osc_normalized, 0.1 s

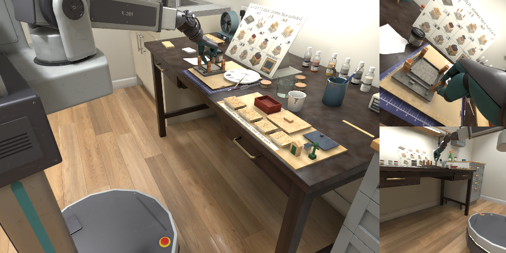R 687 112 839, 4 -1 -100, 97 -25 4, 0, tips 15 40 122, 15 65 123, 7 32 72, -8 30 65, -17 31 58. Base. Camera -150 -777 1267, 53 65 -54, 77 -64 -2

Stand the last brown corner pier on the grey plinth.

[0.001, -0.002, -0.013, 0.000, 0.000, 0.000, 0.99, 0.001, 0.021, -0.011, 0.005, -0.028, -0.006, 0.000, 0.000, 0.000, 0.002, -0.001, -0.006, 0.000, 0.000, -0.006, 0.000, 0.000, 0.000]
